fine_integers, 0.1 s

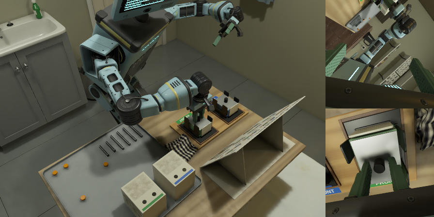R 532 -194 93, -1 0 -100, -34 -94 0, 30. L 451 243 255, -4 -98 -20, 55 -19 81, 110. Base. Camera 875 -1040 1029, -38 61 -69, 86 50 -4
53217,-19428,9251,-30908,5463,124,3008,45130,24329,25505,17286,4916,-4542,11000,0,0,0

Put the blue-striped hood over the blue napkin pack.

53294,-20132,12352,-30897,5454,111,3008,45112,24343,25522,17286,4914,-4540,11000,-5,-13,2
